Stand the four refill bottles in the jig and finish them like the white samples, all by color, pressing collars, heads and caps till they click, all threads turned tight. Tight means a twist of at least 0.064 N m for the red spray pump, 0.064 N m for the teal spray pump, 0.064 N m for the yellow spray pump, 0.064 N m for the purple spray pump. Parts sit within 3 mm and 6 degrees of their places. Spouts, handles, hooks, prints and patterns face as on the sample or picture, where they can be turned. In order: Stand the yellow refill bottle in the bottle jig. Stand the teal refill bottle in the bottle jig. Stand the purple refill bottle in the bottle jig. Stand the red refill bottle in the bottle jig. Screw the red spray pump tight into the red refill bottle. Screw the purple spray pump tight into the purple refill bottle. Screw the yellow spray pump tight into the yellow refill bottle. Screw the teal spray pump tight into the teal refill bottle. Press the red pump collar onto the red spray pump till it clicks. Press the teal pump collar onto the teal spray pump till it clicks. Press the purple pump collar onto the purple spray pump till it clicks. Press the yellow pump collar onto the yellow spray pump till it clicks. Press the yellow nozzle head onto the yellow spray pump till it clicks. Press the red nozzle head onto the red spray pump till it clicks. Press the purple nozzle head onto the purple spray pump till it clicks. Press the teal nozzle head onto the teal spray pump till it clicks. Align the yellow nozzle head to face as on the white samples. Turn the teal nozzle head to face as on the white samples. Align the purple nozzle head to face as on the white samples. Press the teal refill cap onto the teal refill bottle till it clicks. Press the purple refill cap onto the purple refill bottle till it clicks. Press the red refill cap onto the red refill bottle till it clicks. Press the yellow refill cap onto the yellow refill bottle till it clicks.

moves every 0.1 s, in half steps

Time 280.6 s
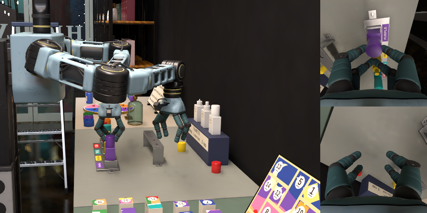C511 R513594603500600500420500561054t519466631i519535631m481535631r481465631e469542541 L458604635501600508400502493025t519521629i519480631m481496630r481505630e460533705

L499524508
L499526508
L500500502502500500500
hold
hold
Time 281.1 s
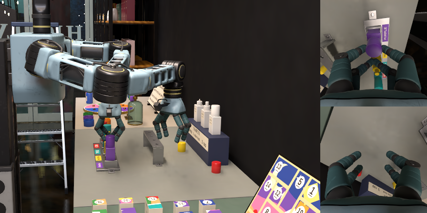C511 R513594604500600500420500561054t519466631i519535631m481535631r481465631e469542541 L459604635501600507400501493025t519521629i519480630m481496630r481505630e460533706

hold
hold
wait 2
L498500502500500500500
hold
hold
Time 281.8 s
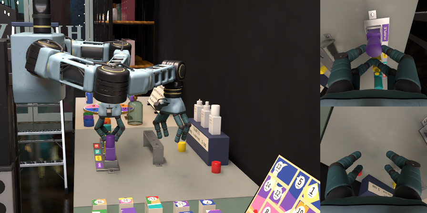C511 R513594604500600500420500561054t519466631i519535631m481535631r481465631e469542541 L459604635501600508400501493025t519521629i519480630m481496630r481505630e460533706

L498500502
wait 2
Lm500541458r500459458
Lm500540458r500460458
R500500502t500497500i500502500m500502500r500498500 Lt500471486i500545470m500536466r500464467
R513510506502486498500 Lt500487496i500522491m500516489r500484489
R534522512502470498500 L497502504502502500500t500501500i500499500m500496500r500504500
R561540521505450497500 Lt500503500i500497500m500493500r500507500
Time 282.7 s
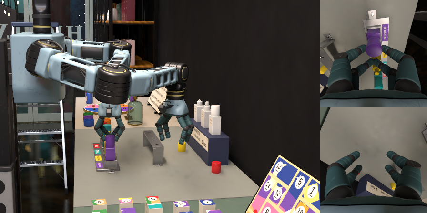C511 R517596605500600501414500552058t519463631i519537631m481537631r481463631e470542542 L458604635501600508400501494029t519523629i519478631m481493629r481507629e460533705

R582552527505434497500 L499502504502500500500t500504500i500496500m500491501r500509501
R594560529507424497500 L499500504t500514501i500488500m500476501r500524501
R594562529507420495500 L498494502t500516501i500488500m500477501r500523501
R579558523507430495500 L497476504498500500500t500509501i500494500r500518501
R558550517507444495500 L499456508496500501500t500499500r500508500
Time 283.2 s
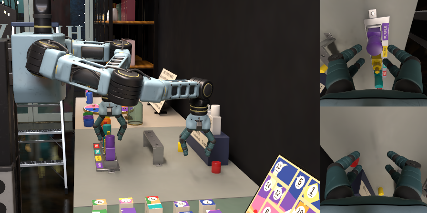C511 R537610610498600507400499499058t519463631i519537631m481537631r481463631e477546558 L459602636501600509400501493054t519538630i519467631m481469631r481531631e460532705

R533532510505466497500 L512452537494500501500t500494500m500497500
R513516506503484496500 L528460572494500501500r500501500
L542474603494500501500
L548484616494500501500
L549492621
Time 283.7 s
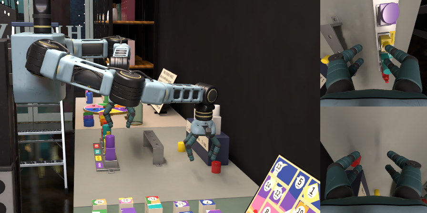C511 R540613611499600508401500488058t519463631i519537631m481537631r481463631e478548563 L466595653500600503400500494048t519532630i519468631m481467631r481533631e455528724

L549494621496500501500m500501500r500499500
L549496619
L549496619
L549496619
L550494619
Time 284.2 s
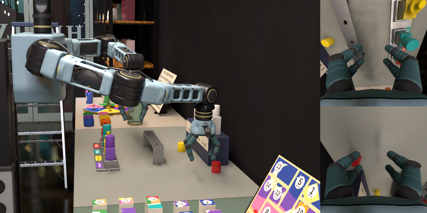C511 R540613611499600508401500489058t519463631i519537631m481537631r481463631e478548563 L478594680499600501400499494048t519532630i519468631m481468631r481532631e442528744

L549494619
L549496619
L550496617
L550498615
L543504601e477500516
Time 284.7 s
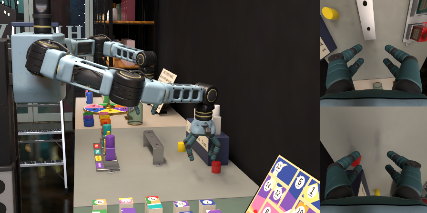C511 R540613612499600508401500489058t519463631i519537631m481537631r481463631e478548563 L489593706499600501400499494048t519532630i519468631m481468631r481532631e431528753

L534508581e486500510
Re501496504 L521508551e495498503
hold
hold
hold
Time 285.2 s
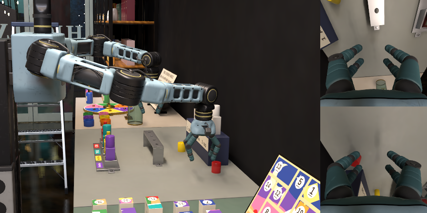C511 R540613612499600508401500489058t519463631i519537631m481537631r481463631e478547563 L493594715499600501400499494048t519532630i519468631m481468631r481532631e429528754

hold
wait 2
R498498498 L498500498
L497500495
R499498496
L497498495
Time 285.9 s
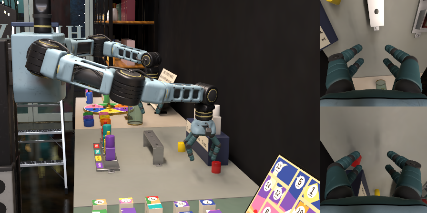C511 R540613611499600508401500489058t519463631i519537631m481537631r481463631e478547563 L493595714499600502400500494048t519532630i519468631m481468631r481532631e429528754

L498498498
hold
hold
B502502500
B511507500
B522515500
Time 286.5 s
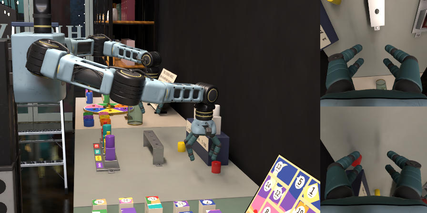C511 R541612612500600509401500489058t519463631i519537631m481537631r481463631e479547564 L494594715500600502400500494048t519532630i519468631m481468631r481532631e431528755

B531521500
B533523500
B527519501
B515511501
hold
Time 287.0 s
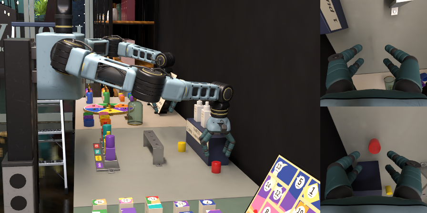C511 R555614626498600508401499488058t519463631i519537631m481537631r481463631e491547576 L508596729499600501400499493048t519532630i519468631m481468631r481532631e442528768

hold
hold
hold
hold
hold
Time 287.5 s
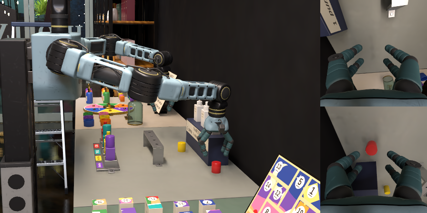C511 R553613624499600508401500488058t519463631i519537631m481537631r481463631e491547576 L506594727499600502400499493048t519532630i519468631m481468631r481532631e442528767

hold
hold
hold
hold
hold
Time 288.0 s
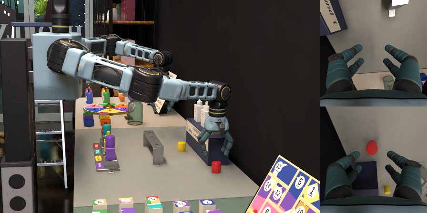C511 R553613624499600508401500488058t519463631i519537631m481537631r481463631e491547576 L506594727500600502400500493048t519532630i519468631m481468631r481532631e442528767

R501514504t500502500i500498500m500498500r500502500
R501526504t500505500i500495500m500495500r500505500
R501540504
R501544504t500505500i500495500m500495500r500505500
R501540504t500505500i500495500m500495500r500505500
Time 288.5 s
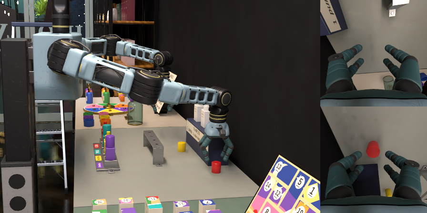C511 R554618625499600508401500488050t519467631i519533631m481533631r481467631e491549579 L506594728499600502400500493048t519532630i519468631m481468631r481532631e442528767

R500530502t500505500i500495500m500495500r500505500
R498518500t500505500i500495500m500495500r500505500
R496508497t500505500i500495500m500495500r500505500
R496502499t500505500i500495500m500494500r500505500
Rt500505500i500495500m500494500r500506500
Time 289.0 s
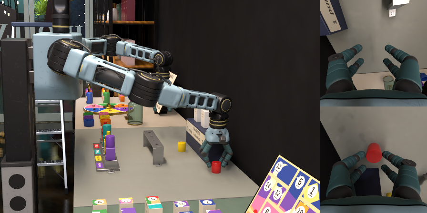C511 R554623626499600508401500488034t519475631i519526631m481526631r481474631e491551581 L506594728499600502400500493048t519532630i519468631m481468631r481532631e442528767

R498500500t500504500i500495500m500494500r500506500
Rt500499500i500500501m500494500r500506500
Rt500499500i500501500m500494500r500506500
Rm500494500r500506500
Rm500494500r500506500
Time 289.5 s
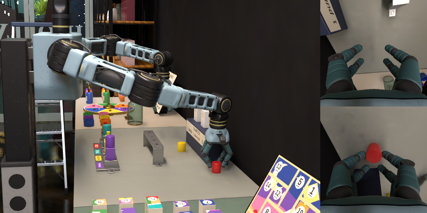C511 R554624626499600508401500488033t519476631i519525631m481517631r481483631e491551582 L506594728499600502400500493048t519532630i519468631m481468631r481532631e442528767

Rm500494500r500506500
Ri500499500m500494500r500506500
Rm500494500r500506500
Rm500494500r500506500
Rm500494500r500506500
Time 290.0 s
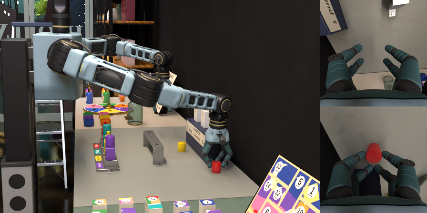C511 R554624626499600508401500488032t519476631i519525631m481508631r481491631e491551581 L506594728499600502400500493048t519532630i519468631m481468631r481532631e442528767

Rt500503499i500495499m500496498r500504498
Rt500509498i500486496m500488494r500512494
Rt500515495i500477492m500481489r500519489
Rt500516495i500476491m500479488r500521488
hold
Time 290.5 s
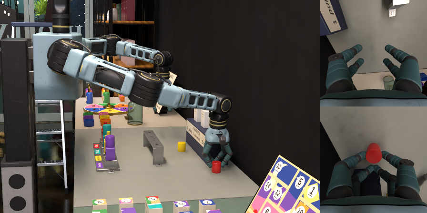C511 R554624626499600508401500488027t519479630i519522631m481505630r481494630e491551581 L506594728499600502400500493048t519532630i519468631m481468631r481532631e442528767

hold
hold
R496498497
hold
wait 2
R496470499
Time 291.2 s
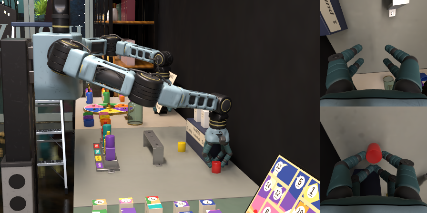C511 R554624626499600508401500488027t519479630i519522631m481505630r481495630e491551581 L506594728499600502400500493048t519532630i519468631m481468631r481532631e442528767

R496438499
R498402498500500502500
R494386499
R477382504
R453394512500500502500
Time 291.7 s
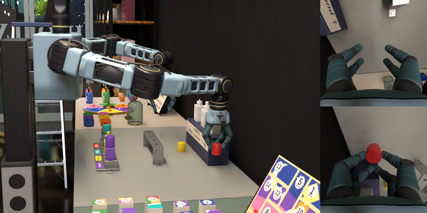C511 R553604626499600508401500489027t519479630i519522631m481505630r481495630e492544576 L506594728499600502400499493048t519532630i519468631m481468631r481532631e442528767

R419426520
R393458527499500504500
R378482534
R373490538
R372492542
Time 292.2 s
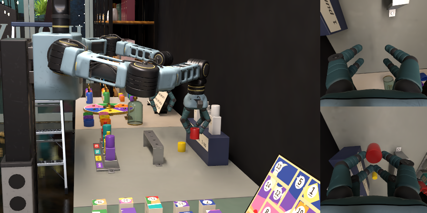C511 R532594632498600508401499489027t519479630i519522631m481505630r481495630e488542565 L506594728499600502400499493048t519532630i519468631m481468631r481532631e442528767

R374492546
R377492551
R378492557
R381492561
R384492568
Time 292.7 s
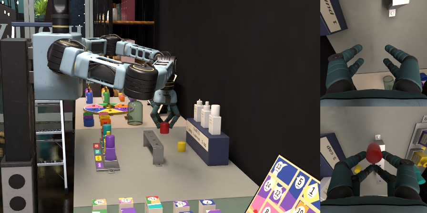C511 R505592644498600507401499489027t519479630i519522631m481505630r481495630e488543565 L506594728499600502400499493048t519532630i519468631m481468631r481532631e442528767

R389492573
R394492580
R397492585
R403490588
R408490593
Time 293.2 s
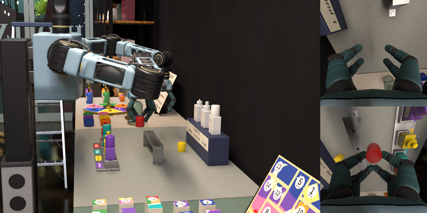C511 R484591659498600507401499489027t519479630i519522631m481505630r481495630e493546582 L506594728499600502400499493048t519532630i519468631m481468631r481532631e442528767

R411490596
R414492600
R418490603
R422490604
R427492600
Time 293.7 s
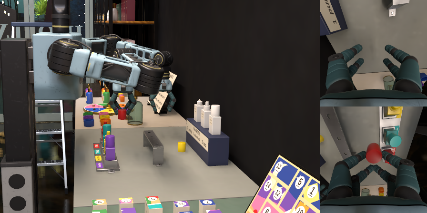C511 R464589684497600507401498489027t519479630i519522631m481505630r481495630e491546610 L506595728499600502400499493048t519532630i519468631m481468631r481532631e442528767

R437500586
R453508567
R473508538
hold
R498500502
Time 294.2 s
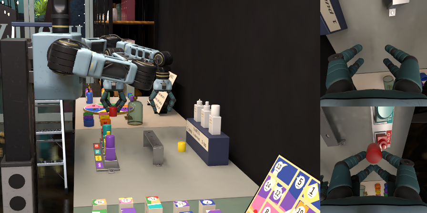C511 R454589698497600507401498489027t519479630i519522631m481505630r481495630e486545624 L506595728499600502400500493048t519532630i519468631m481468631r481532631e442528767

R498500498
R498500498502500500500
hold
B499500500
B492504500
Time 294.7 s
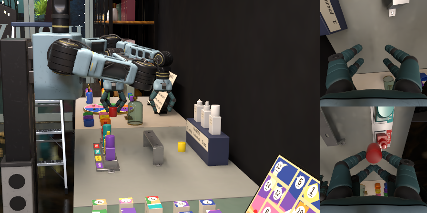C511 R454590698497600508401498489027t519479630i519522631m481505630r481495630e486545624 L506595728499600501400500493048t519532630i519468631m481468631r481532631e442528767

B483508500
B478511500
B483508501
hold
hold
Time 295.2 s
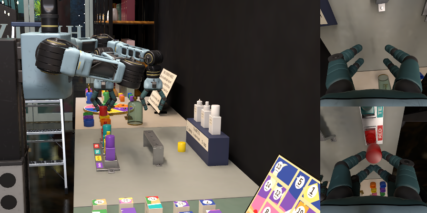C511 R444589701498600508401499488027t519479630i519522631m481505630r481495630e478545626 L495594731500600501400500493048t519532630i519468631m481468631r481532631e434528769

hold
hold
hold
hold
hold
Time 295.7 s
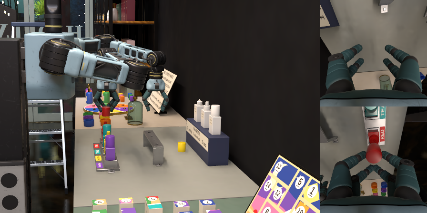C511 R446590700497600508401498488027t519479630i519522631m481505630r481495630e478545626 L498594730499600502400500493048t519532630i519468631m481468631r481532631e434528769

hold
hold
R505512487t500516495i500473489m500477486r500523486
R501524482t500517493i500471487m500475484r500525484
R499538484t500518494
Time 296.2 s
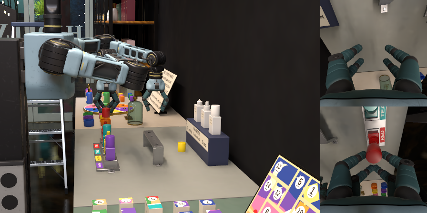C511 R447592699497600508401498488027t519479630i519522631m481505630r481495630e479546625 L498595730499600502400499493048t519532630i519468631m481468631r481532631e434528769

R498546489i500471487
R499548494
R501546496
R500534498
R498524498
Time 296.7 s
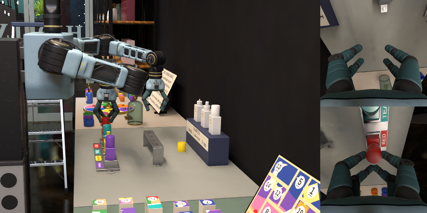C511 R447602698497600508401498488027t519479630i519522631m481505630r481495630e478550623 L498595730499600502400500493048t519532630i519468631m481468631r481532631e434528769

hold
R498504498
hold
R498500498
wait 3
R498500498t500527487i500459475m500464471r500536471
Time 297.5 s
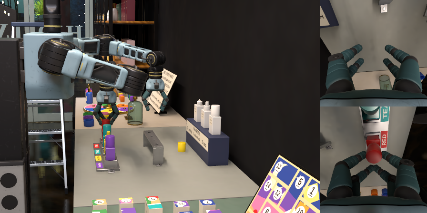C511 R447603698497600508401498488027t519479630i519522631m481505630r481495630e478551623 L498595730499600502400500493048t519532630i519468631m481468631r481532631e434528769

R498502498t500534481i500451464m500458459r500542459
R498506498t500534480i500451462m500458457r500543457
R498508500i500450462m500458457
R498512500t500533481
R498516500
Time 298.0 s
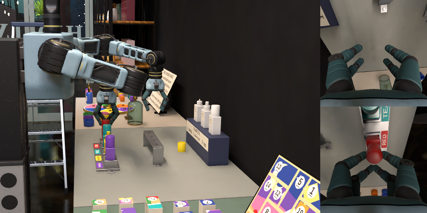C511 R447604698497600508401498488025t519481629i519522631m481504630r481495630e478551623 L498594730499600502400500493048t519532630i519468631m481468631r481532631e434528769

R498518500
R498520500
R498522502
R498526502
R500528502
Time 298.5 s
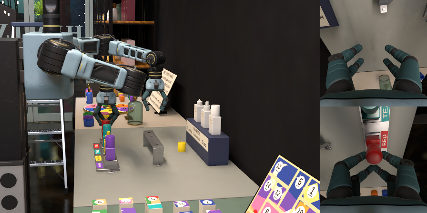C511 R447604698497600507401498488025t519480629i519521630m481504630r481495630e477551624 L498594730499600502400500493048t519532630i519468631m481468631r481532631e434528769

R500500498
R498498498502500500500
hold
hold
hold
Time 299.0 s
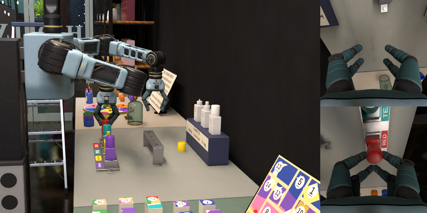C511 R447604698497600507401498488025t519481629i519522631m481504630r481495630e478551624 L498595730499600501400500493048t519532630i519468631m481468631r481532631e434528769

hold
R499502496t500520492i500468484m500472480r500529480 L498500498500502500500t500505500i500495500m500495500r500505500
R499502496502502500500t500502500i500497500m500497499r500503499
Rt500498500i500502500m500502500r500498500
R499500496500500500500t500496500i500503500m500504500r500496500 L499498496500494500500
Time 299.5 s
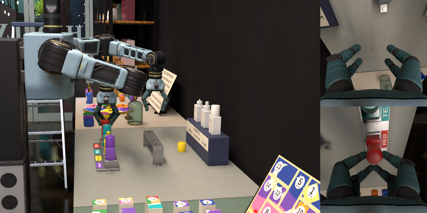C511 R447604698497600508401498489029t518479629i519524631m481506631r481493631e478551623 L498595730499600501400499494057t519536630i519464631m481464631r481536631e434528769

R498498498t500491501i500508500m500513500r500487500 L506498487498474500500
R498492498t500484501i500514499m500523500r500477500 L518498479496450499500
R498472498500500498500t500489501i500510500m500521500 L531500467494420497500
R501452492498500498500t500497501i500502500m500515500r500486500 L538500462493398495500
R516442468496500497500t500503501i500497500r500493500 L540500459493386493500
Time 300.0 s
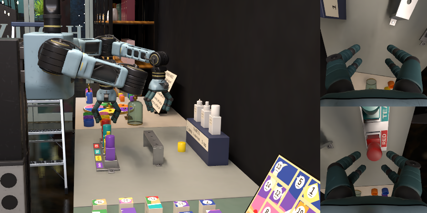C511 R447600698498600507401498489054t518465630i519535631m481528631r481472631e478549623 L503595726501600498412500453058t519537630i519463631m481463631r481537631e438529766

R535444441494500497500 L538500458495382493500e531500477
R554458416492500497500i500498500 L536498460495382493500e531498477
R565474402 L534498460498380491500e529496473
R568488395492500499500 L531500463499380494500e530498471
R569496391 L529500465501380496500
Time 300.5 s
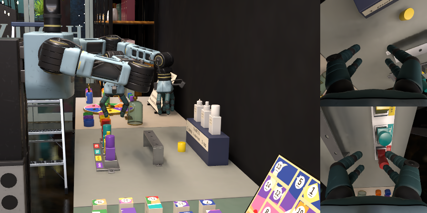C511 R459592681499600504401500489048t518468631i519532631m481531631r481469631e485545608 L512595717507600499483500401058t519537630i519463631m481463631r481537631e445529761

R569500391494500499500 L525500464500382498500
R569500391 L521500463500382498500
R569502391 L517502462500380498500
R569502391 L516502460500380498500
R569502393 L514500458500380500500
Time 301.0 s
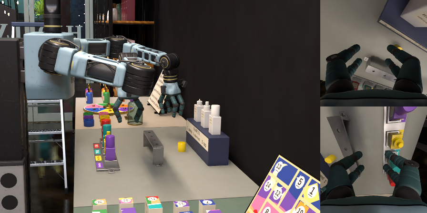C511 R474592657500600502401500489048t518468631i519532631m481531631r481469631e485543581 L517595710506600506568500427058t519537630i519463631m481463631r481537631e453529752

R569500393 L512500457500382500500
R569500393 L508500455500382500500
R569500393 L507502452500380498500e530500449
R569502393 L508502449500380498500
R569502393 L510502445500380498500
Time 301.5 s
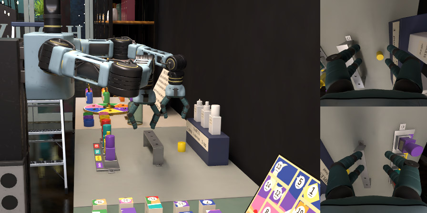C511 R489592636500600502401500489048t518468631i519532631m481531631r481469631e475541558 L519596701500600508600500501058t519537630i519463631m481463631r481537631e459530741

R568502395 L511504443500382500500
R568504399 L511510443500382500500
R556510415 L508522447500380500500
R543512435 L505536452500384500500
R523508462498500498500 L502558468500400498500
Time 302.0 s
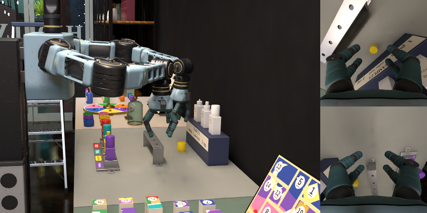C511 R503594614499600502401499489048t518468631i519532631m481531631r481469631e466538546 L522599688493600505560500580058t519537630i519463631m481463631r481537631e464533728

L497576481500424498500
L497582493498454498500
L496572497
L496546501
L496520501
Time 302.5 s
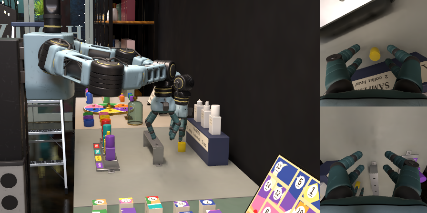C511 R506594611500600501401500488048t518468631i519532631m481531631r481469631e465538545 L522614684492600501520500598058t519537630i519463631m481463631r481537631e464541724

hold
hold
hold
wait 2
R499500506 L497498504
L497498506
